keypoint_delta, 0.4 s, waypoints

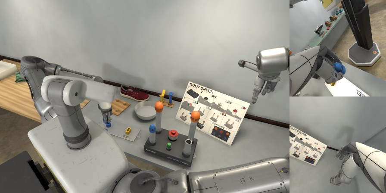R 476 474 630, 0 100 0, 74 0 67, 69, tips 12 8 134, 26 93 135, 7 94 135, -11 43 71. L -259 813 852, 0 100 0, -54 0 84, 27, tips 15 -30 134, 27 -73 135, 7 -73 135, -11 -47 60. Base. Camera 993, -1 60 80, 100 1 0

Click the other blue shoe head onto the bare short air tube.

R500500500497500497504500503t500500500i500500500m500500500r500500500 L627433454509500486493500512t505460482i496523492m499521491r500500500 B500500500
